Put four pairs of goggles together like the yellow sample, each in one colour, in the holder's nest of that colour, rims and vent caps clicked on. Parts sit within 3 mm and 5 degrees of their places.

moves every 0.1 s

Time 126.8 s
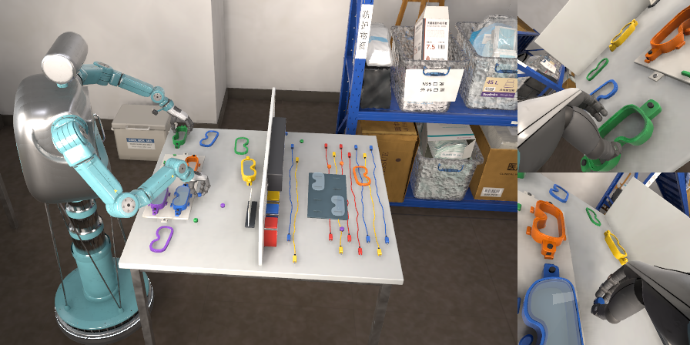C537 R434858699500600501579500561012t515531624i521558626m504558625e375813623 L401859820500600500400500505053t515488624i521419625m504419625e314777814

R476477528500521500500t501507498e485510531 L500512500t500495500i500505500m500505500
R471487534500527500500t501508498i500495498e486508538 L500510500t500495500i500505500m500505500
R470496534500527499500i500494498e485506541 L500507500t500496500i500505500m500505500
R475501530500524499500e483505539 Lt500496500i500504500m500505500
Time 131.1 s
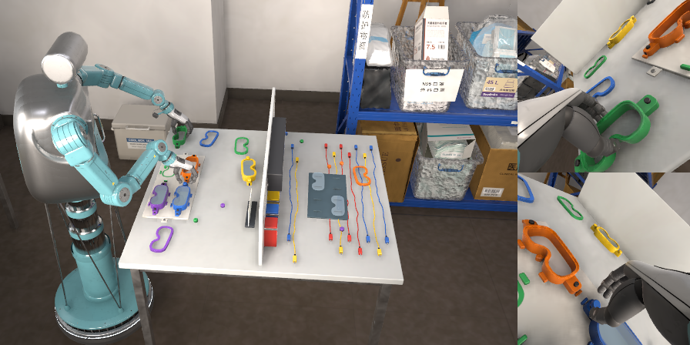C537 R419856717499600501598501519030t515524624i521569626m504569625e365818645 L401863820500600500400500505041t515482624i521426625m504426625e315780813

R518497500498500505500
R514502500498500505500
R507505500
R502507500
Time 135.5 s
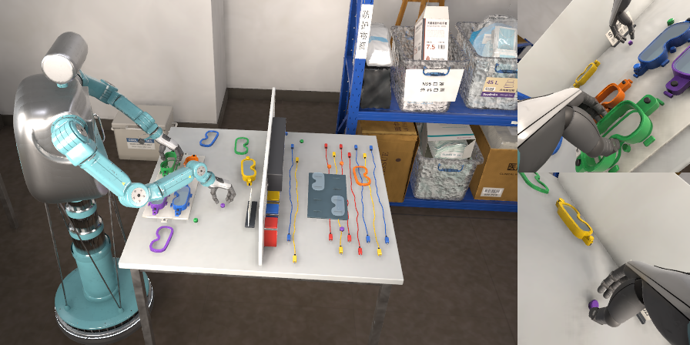C537 R461861688500600500595500532030t515524624i521569626m504569625e385807630 L397856753499600500400499507041t515482624i521426625m504426626e319795802

L500501500
hold
hold
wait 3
L501502499502499498500
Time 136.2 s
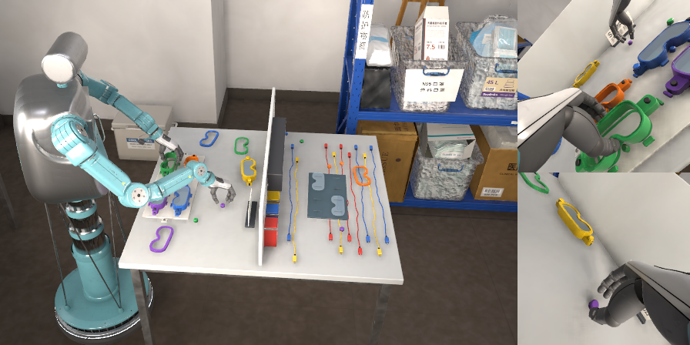C537 R460861688500600500595500532030t515524624i521569626m504569625e385807630 L397856752499600500400499507041t515482624i521426625m504426626e319795802

L502504498503499497500
L501506498
L500507499t502489499i499507499
L500507500
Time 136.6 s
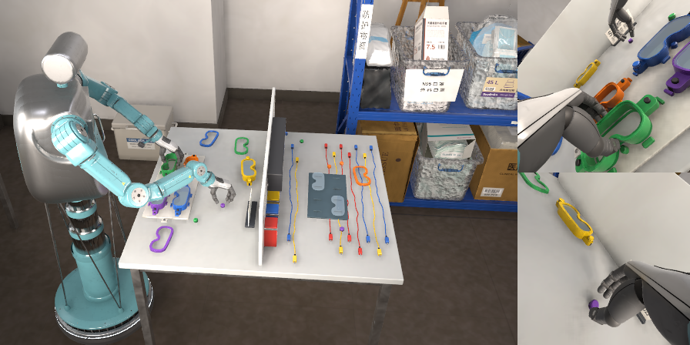C537 R460861688500600500595500532030t515524624i521569626m504569625e385807630 L398859752502600503400502506041t515482624i521426625m504426626e319797801

L500506500
L500505500
L500504500
hold
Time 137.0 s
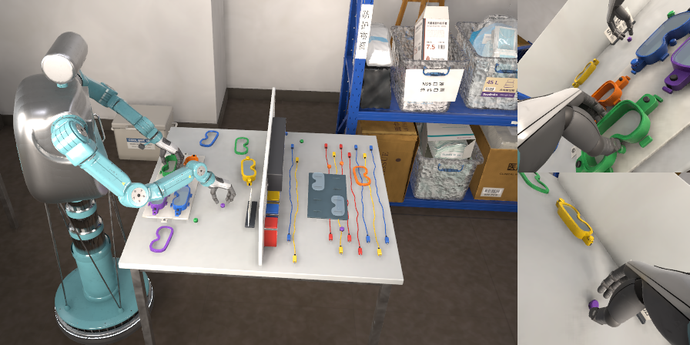C537 R460861688500600500595500532030t515524624i521569626m504569625e385807630 L398861752502600503400502506040t516482625i521426625m504426626e319797800

hold
hold
Lt500489498
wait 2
R500503500500499500500 Lt500494499i500503499m500502499
R501506499 Lt500500501i500499500m500500501
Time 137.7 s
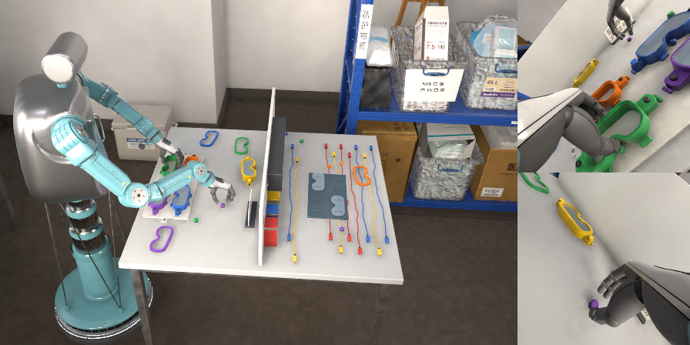C537 R460861688500600500594500533030t515524624i521569626m504569625e385807630 L398861752502600502400501506041t516482624i521426625m504426626e319797800

R501509499 Lt500501500m500499500
R500509500t500502500i500496500m500497500 Lt500502500i500499500m500498500
R500509500t500505500i500494500m500495500 Lt500503500i500498500m500498499
R500508500i500494500m500495500 Lt500503500i500497500m500497500
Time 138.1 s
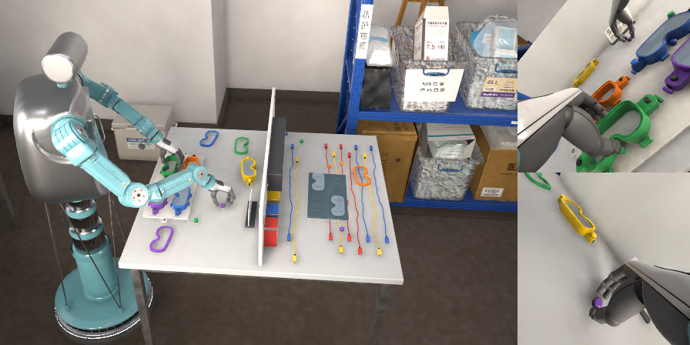C537 R461865688500600500594500533025t516526624i521566626m504567625e385808630 L398861752502600502400502506044t516483624i521424625m504424626e319798800

Rt500504500i500493500m500495500 Lt500506500i500496500m500495500
Rt500504500i500494500m500495500
Rt499504500i500493500m500495500 Lt499506500m500498499
Rt499504500i500493499m500495500 L499501500
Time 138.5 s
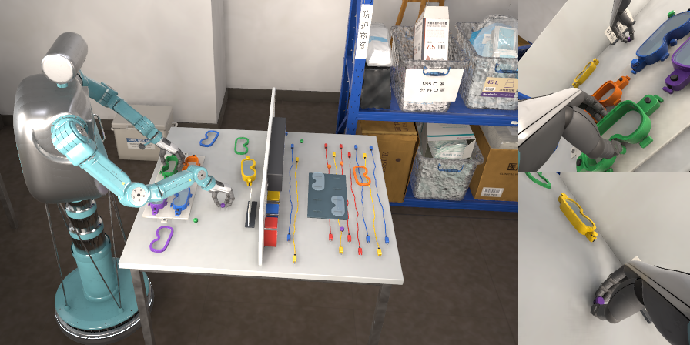C537 R461865688500600500594500533014t515531625i522559626m504560626e384808631 L398861752502600502400502506052t516487624i521420625m504419626e319798800

Rt500499500i500498499m500495500
Rt501504499i499496499m500499499 Lt499500500
Rt501509498i499495499m500499499 Lt500498500
Rt501511497i499493498
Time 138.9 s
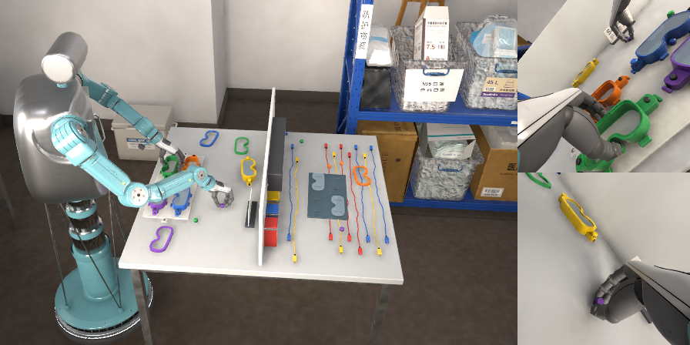C537 R461865688500600500594500533012t515530625i521557626m504559625e384808631 L398861752502600503400502506054t515489624i521420625m504419625e319798800

Rm500498499 Lt500498500
Rm500497499
Ri500493498
R498496501 L499494501
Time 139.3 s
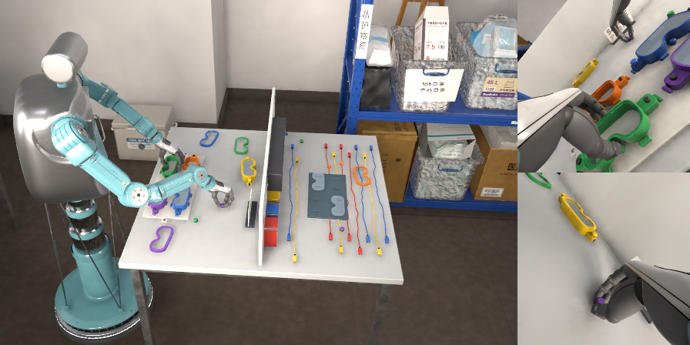C537 R461865688500600500594500533011t515531624i521557626m504559626e384808631 L398861752502600503400502506053t515488624i521420625m504419625e319798800

R494487502 L498484502t500499500
R484480508500501499500 L491475508e495484515
R469481514500502499500 L480472517
R455486520500503500500 L468476528499501501500
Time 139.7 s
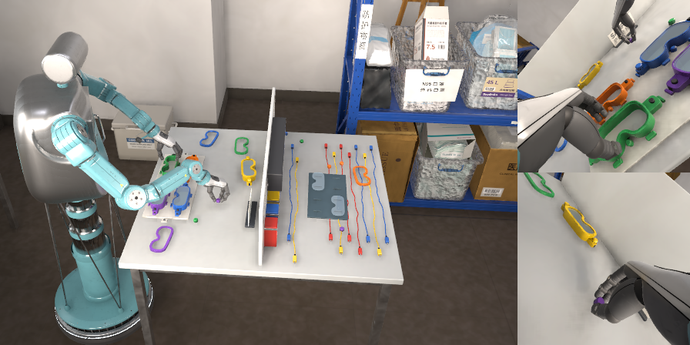C537 R454859691501600500595499532011t515532624i522557626m504559626e381810629 L394852756502600503400502506052t515487624i521420625m504419625e316792806

R449491523500503500500 L460484535
R447493524500503500500 L459491536499501501500
R447494524500503500500e481510505 L461495534499501502500
R447494524500503501500e487506504 L467496528499501502500
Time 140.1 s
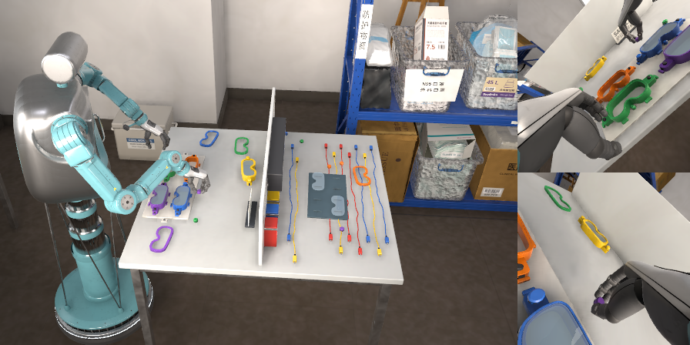C537 R432856701501600500596499528011t515532624i522557626m504559626e371816631 L377847770501600501400500508052t515487624i521420625m504419625e299777816

R447495524500503501500e484507509 L476497521
R446495524500503501500e477509515 L486498512
R446494524500503500500e474509518
R449496523500503500500e475507519 L499500501
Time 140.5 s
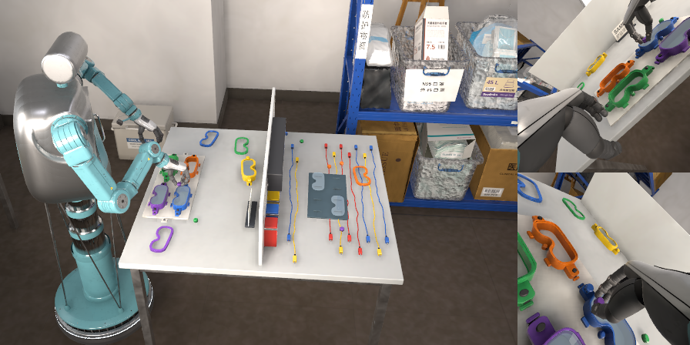C537 R410853711501600501597499523011t515532624i522557626m504559626e363819636 L371846776500600501400500508052t515487624i521420625m504419625e292769818

R453499522500503500500
R463503517
R476509511
R488511505500500501500
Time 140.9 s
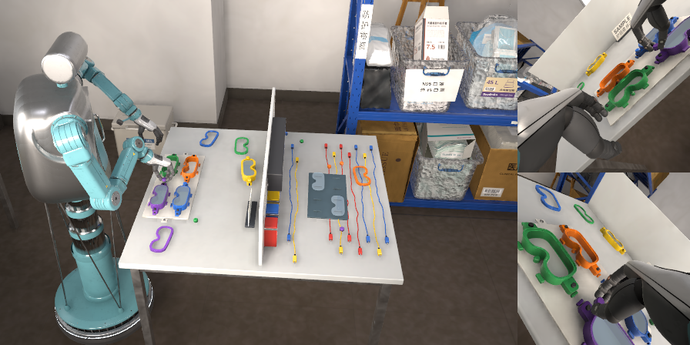C537 R394854718501600501598499520011t515532624i522557626m504559626e354821642 L370846776500600501400500508052t515487624i521420625m504419625e292769818

R496509502
hold
hold
hold
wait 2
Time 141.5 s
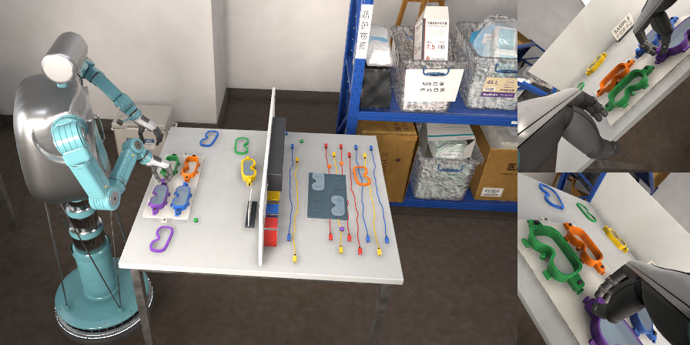C537 R393857718500600501598500521011t515532624i522557626m504559626e353821642 L371846776500600501400500508052t515487624i521420625m504419625e292769818

R500501500
hold
hold
hold
R500502500
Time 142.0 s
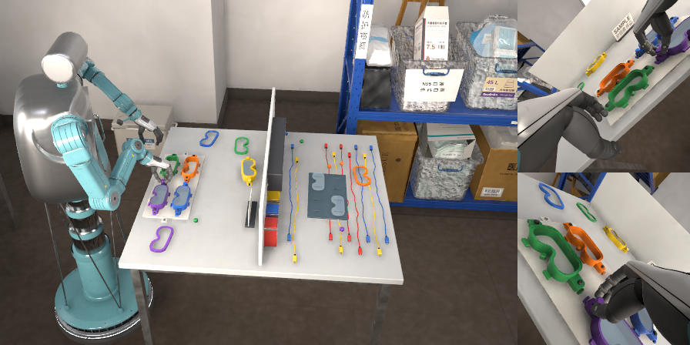C537 R393857718500600501598500521011t515532624i522557626m504559626e353821642 L371846776500600501400500508052t515487624i521420625m504419625e292769818

R501504500501501500500
R501505499
R500504500
R500503500
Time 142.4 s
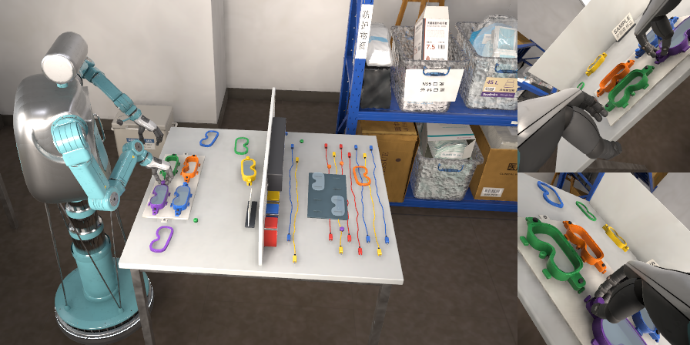C537 R393859718500600502598499520011t515532624i522557626m504559626e353821641 L371846776500600501400500508052t515487624i521420625m504419625e292769818

R500502500
hold
hold
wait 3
Rt500504499i499496499m500498499
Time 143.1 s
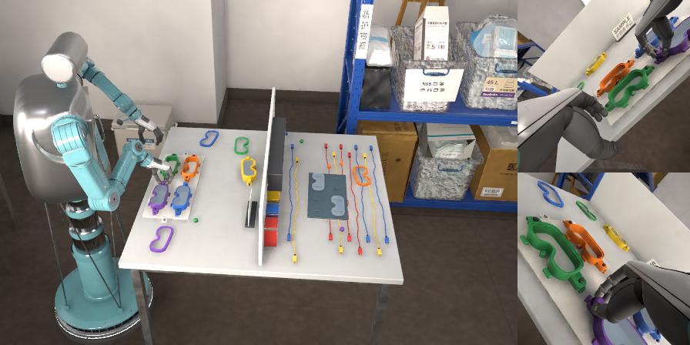C537 R393859718500600502598499520011t515532624i522557626m504559626e353821641 L371846776500600501400500508052t515487624i521420625m504419625e292769818

Rt499500500i500499500m500499500
Rt500499500i500501500m500501500
Rt500499500i500502500m500502500
Rt500498500i500503500m500503500
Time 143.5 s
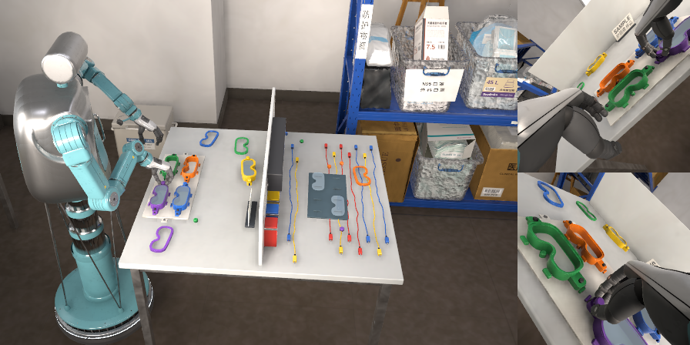C537 R393859718500600502598499520015t515529625i522559627m504560626e353821641 L371846776500600501400500508052t515487624i521420625m504419625e292769818

Rt500498500i500503500m500503500
Rt500497500i500503500m500504500
Rt501500500i500505499
Rt501502500
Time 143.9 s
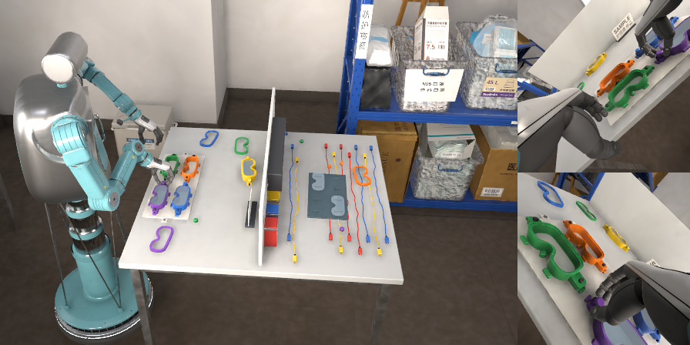C537 R393859718500600502598499520021t515527625i522563626m504564626e353821641 L371846776500600501400500508052t515487624i521420625m504419625e292769818

Rt500502500i499502499
hold
hold
R500497500t500495500i500505500m500505500
R500494500
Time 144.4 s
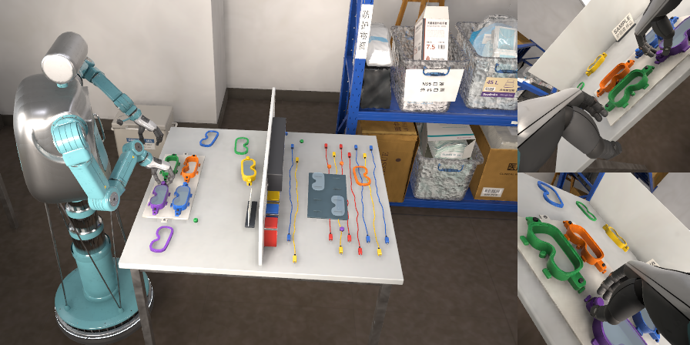C537 R393858718500600502598499520025t515527625i521567625m504567626e353821641 L371846776500600501400500508052t515487624i521420625m504419625e292769818

R503491500499500501500
R509491500499500502500
R515494500498500504500
R517499500498500505500
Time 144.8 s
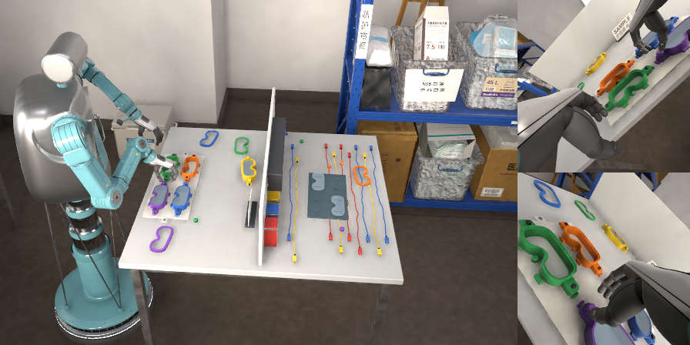C537 R397855718496600500598504520030t515524625i521569625m504569626e355821643 L371846776500600501400500508052t515487624i521420625m504419625e292769818

R514502500499500504500
R507505500
R502507500
R500507500
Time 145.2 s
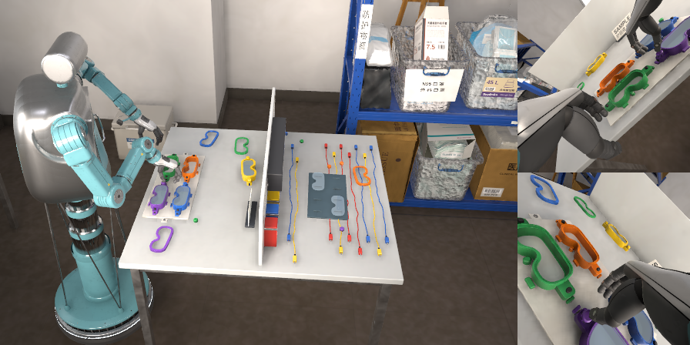C537 R400857718494600500598506520031t515524625i521569625m504570626e357820644 L370846776500600501400500508052t515487624i521420625m504419625e292769818

R499510499499500501500
R499513499t501501500
R499515498
R499517498499500499500e500501495
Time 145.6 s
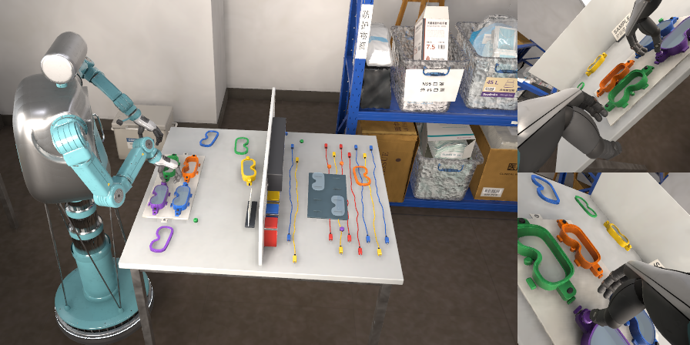C537 R400857719492600500598508520031t513523624i521569625m504570626e358820645 L370846776500600501400500508052t515487624i521420625m504419625e292769818

R499518497t503502500 L501501501499500500500
L501501501
R498514496t504504501
R498506496t505504501
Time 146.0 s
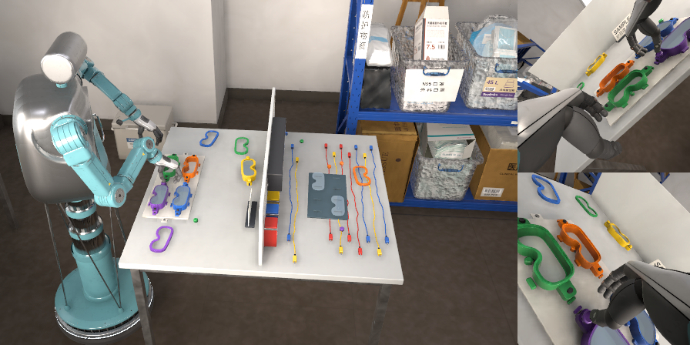C537 R400857719492600499598508520031t514523624i521569625m504570626e359819645 L370846776500600500400500508052t515487624i521420625m504419625e292769818

R498499497t505504501
R499491499
R499488500t502502500
Rt498499500
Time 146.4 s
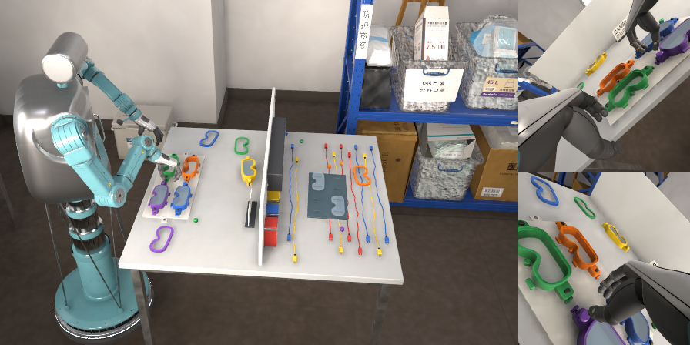C537 R400854718493600499598507520028t518526625i521569625m504570626e358820645 L370846776500600500400500508052t515487624i521420625m504419625e292769818

R500498500
Rt498498500
hold
hold
R498495490500497499500 L503500492
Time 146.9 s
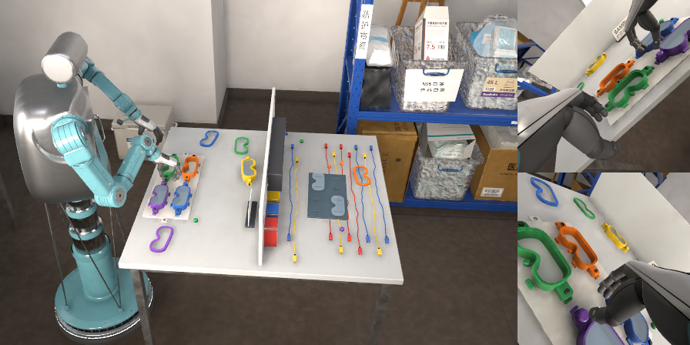C537 R400853718494600499598507520030t516524625i521569625m504570626e358819645 L371846776500600500400500508052t515487624i521420625m504419625e292769818

R497491479501495498500 L507500483
R496487469501493497500 L510500474
R496485465501492496500 L511500471
R495487470501493497500e502499463 L510500475500501500500
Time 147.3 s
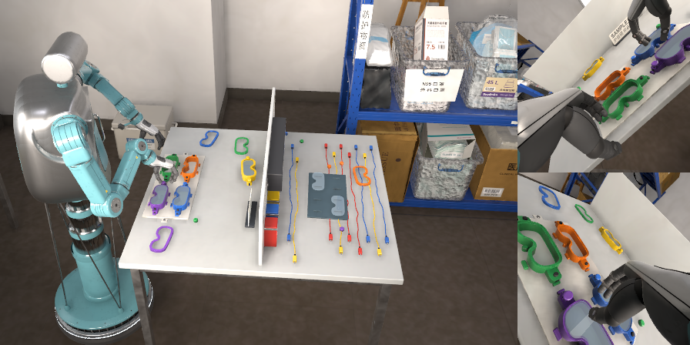C537 R398848705499600500595501530030t516524625i521569625m504570626e358821632 L375846765500600500400500508052t515487624i521420625m504419625e297777816

R497491478500495498500 L508500482
R498495489500497499500 L504500491
L501500497
R500500500
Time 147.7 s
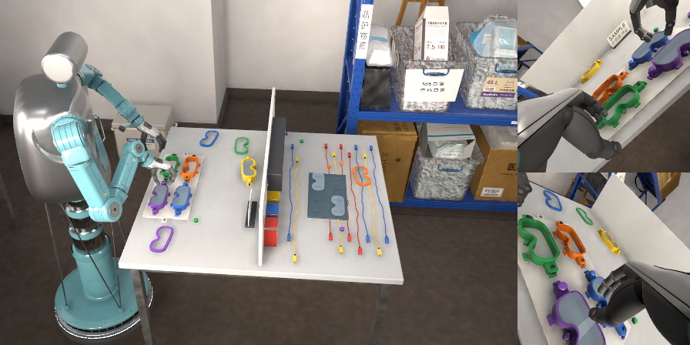C537 R398846701500600500594500534030t516524625i521569625m504570626e358820624 L376846762500600500400500509052t515487624i521420625m504419625e301781814

hold
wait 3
Lt500502501i500496501m500505498
Lt500510501i498488501m501518489
Lt500519500i496480500m501531472
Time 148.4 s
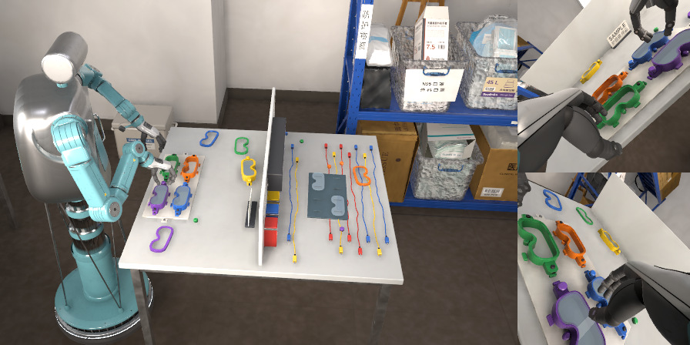C537 R398846701500600500594500534030t516524625i521569625m504570626e358820624 L376846762500600500400500509054t515490625i520415626m504427621e300781814

Lt500521498i495480497m502530459
Lt500515497i498488497m501515466
Li498495498m501505483
Lm501502493
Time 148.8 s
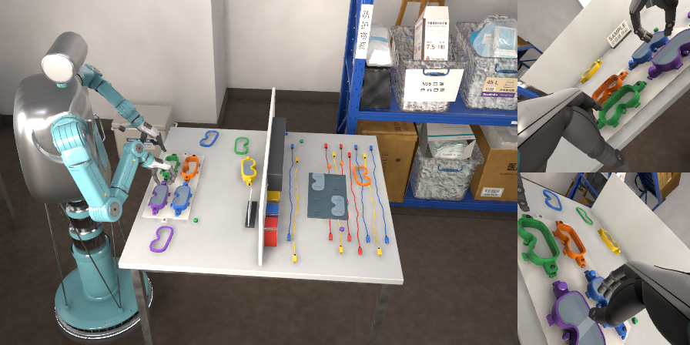C537 R398846701500600500594500534030t516524625i521569625m504570626e358820624 L376846762500600500400500509069t515511623i516397625m506455579e300781814

Lm500501495
hold
hold
hold
hold
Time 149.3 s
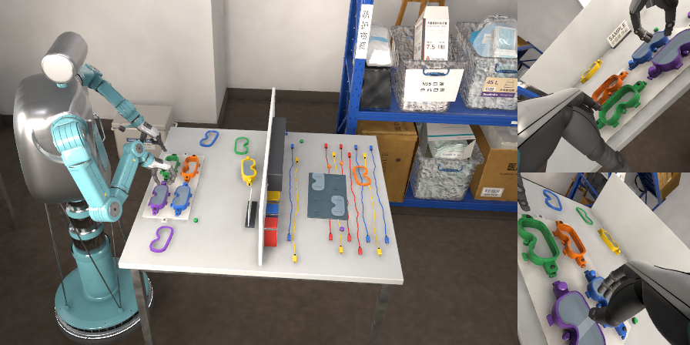C537 R398846701500600500594500534030t516524625i521569625m504570626e358820624 L376846762500600500400500509070t515512623i515397625m506456574e300781814

B498496501
B494489502
B490480503
B485472504
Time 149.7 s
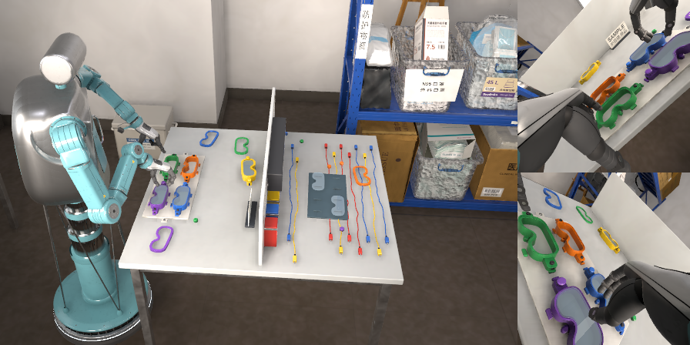C537 R397846697500600500594500534030t516524625i521569625m504570626e358820620 L375846758500600500400500509070t515512623i515396624m506456574e299781809

B481465505
L500500499 B478458506
B475452507
B472447508
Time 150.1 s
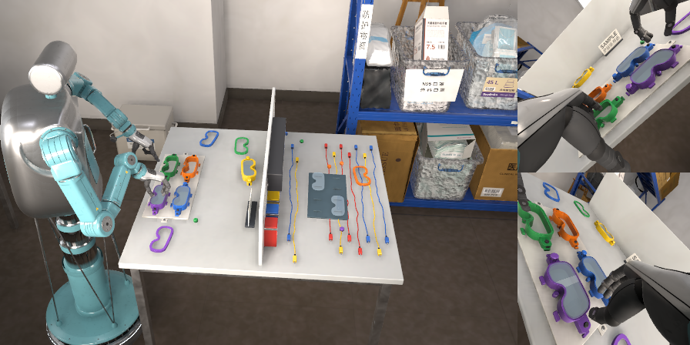C537 R393846679500600500593500536030t516524625i521569625m504570626e356820601 L370846739500600500400500507071t515512623i515396624m506456574e294781789

B470443508
B469441509
B469440509
B468439509
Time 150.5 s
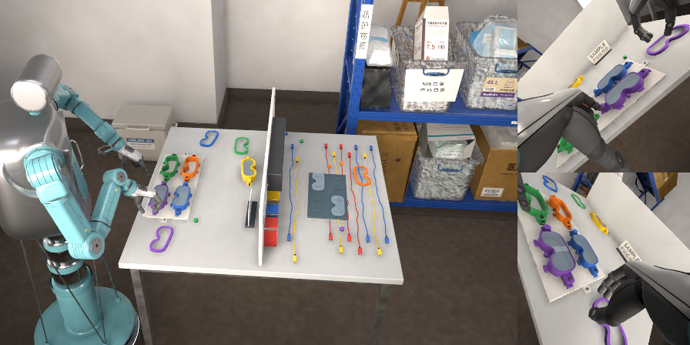C537 R389846652500600500592500538030t516524625i521569625m504570626e353820574 L364846712500600500400500504071t515512623i515396624m506456574e286781760

B469440509
B470443509
B472446508
B474450507
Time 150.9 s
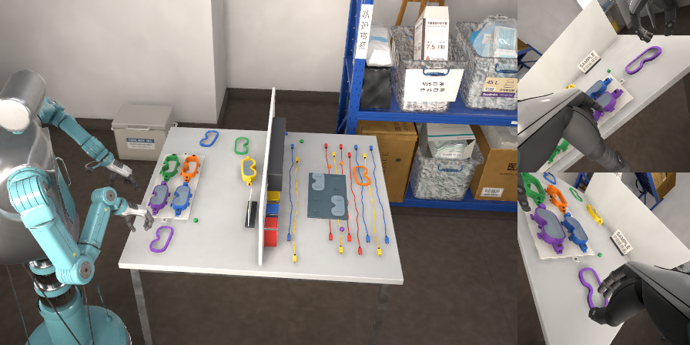C537 R385846626500600500591500541030t516524625i521569625m504570626e352820546 L359846685500600500400500501071t515512623i515396624m506456574e280781731

B477456507
B480463506
B484470505
B488477503
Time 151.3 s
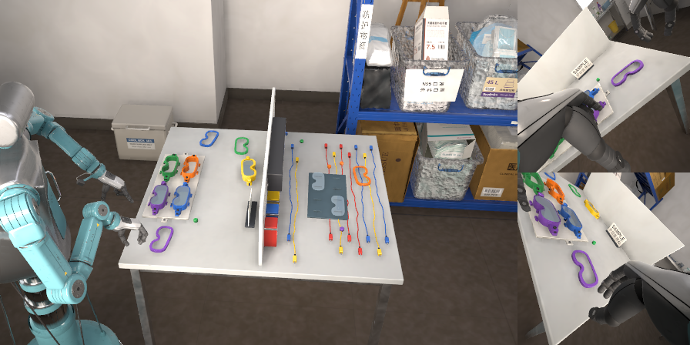C537 R383846608500600500591500542030t516524625i521569625m504570626e351820528 L356846667500600500400500500071t515512623i515396624m506456574e276781712

B492486502
B497494501
B501497501
B504494501
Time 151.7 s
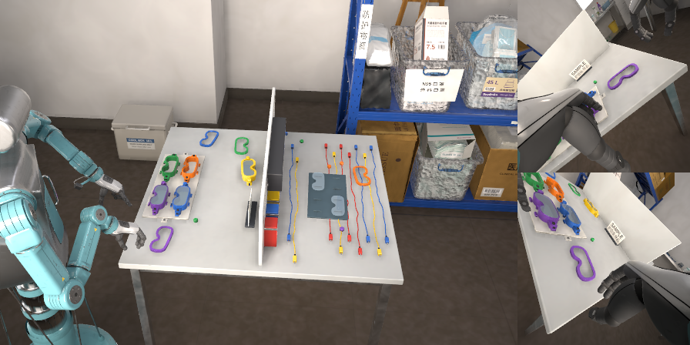C537 R383846605500600500590500543030t516524625i521569625m504570626e351820524 L355846663500600500400500499071t515512623i515396624m506456574e275781707

B506487502
B508481503
B511476504
B513471505
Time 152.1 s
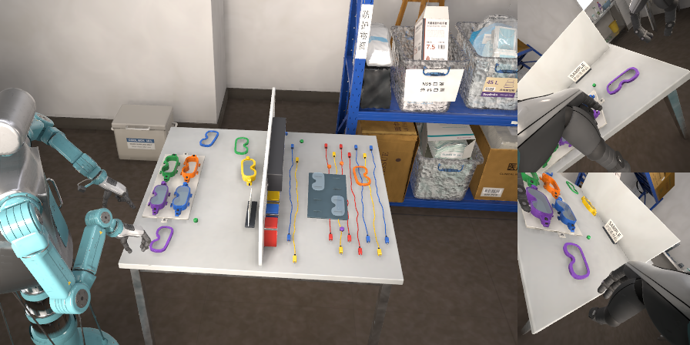C537 R389846600500600500590500544030t516524625i521569625m504570626e358820519 L361846658500600500400500498071t515512623i515396624m506456574e280781702

B516466506
B518461507
B520457508
B522453509
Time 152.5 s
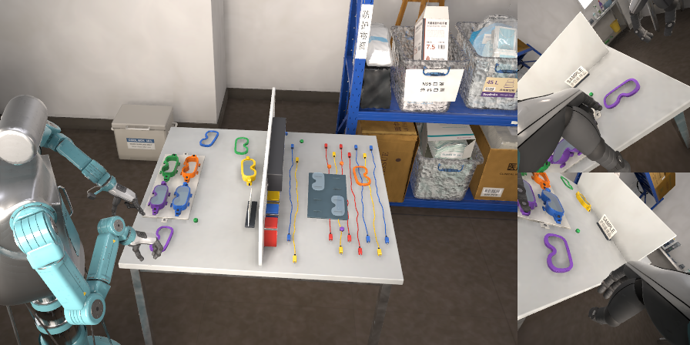C537 R402846590500600500589500545030t516524625i521569625m504570626e373820509 L373846647500600500400500496071t515512623i515396624m506456574e291781689

B524449509
B525446509
B527443510
B529441511
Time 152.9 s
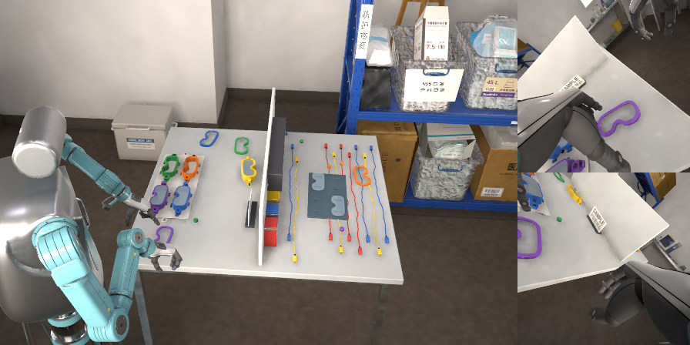C537 R421846576500600500588500548030t516524625i521569625m504570626e394820494 L390846633500600500400500493071t515512623i515396624m506456574e308781672

B530438511
B530436511
B530435512
B531435512
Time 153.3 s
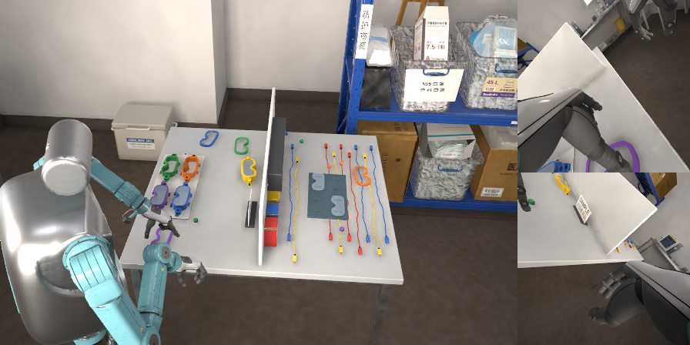C537 R445846560500600500586500551030t516524625i521569625m504570626e421820478 L412846616500600500401500490071t515512623i515396624m506456574e328781653

B532434512
B532434512
B531434512
B530436511
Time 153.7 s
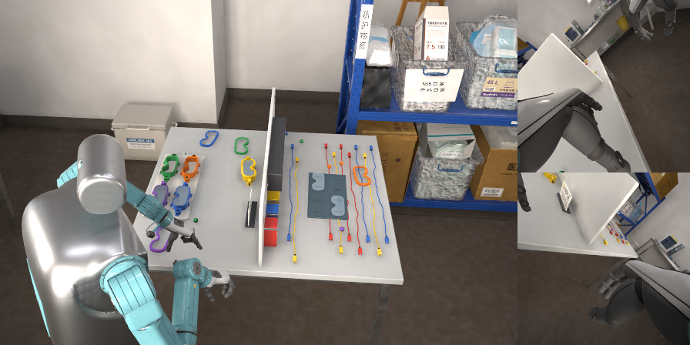C537 R470846545500600500584500554030t516524625i521569625m504570626e449820462 L435846599500600500401500486071t515512623i515396624m506456574e350781633

B530437511
B529439511
B528441511
B526444510
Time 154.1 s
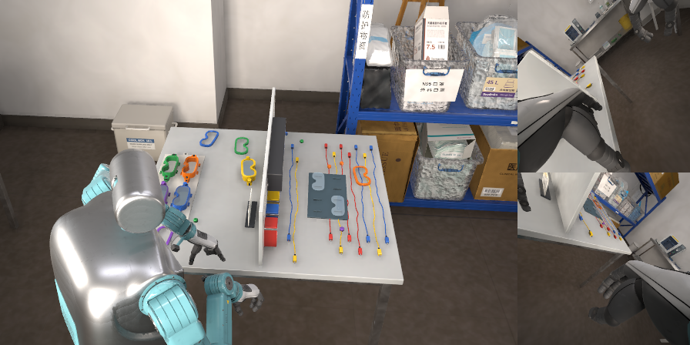C537 R494846532500600500582500557030t516524625i521569625m504570626e475820447 L457846585500600500401500483071t515512623i515396624m506456574e370781616

B525447509
B523451509
B522455508
B520459507
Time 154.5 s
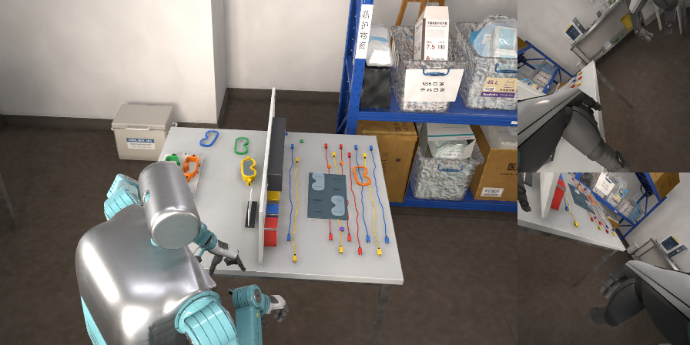C537 R513846521500600500581500559030t516524625i521569625m504570626e497820437 L475846573500600500402500480071t515512623i515396624m506456574e388781602

B517463506
B515468506
B513473505
B510478504
